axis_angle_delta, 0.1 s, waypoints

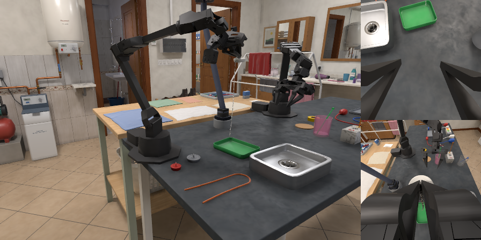R 233 -185 1198, -1 80 -59, 100 -1 -3, 2. L 300 56 987, -11 -52 -85, -95 31 -6, 66. Camera 806 -903 1207, -77 58 -28, 61 79 -2

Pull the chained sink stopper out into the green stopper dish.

right position: 0.0 0.0 0.0; gripper: 0.0
left position: 0.0 0.0 0.0; rotation: -0.88 0.47 -0.04 0.1
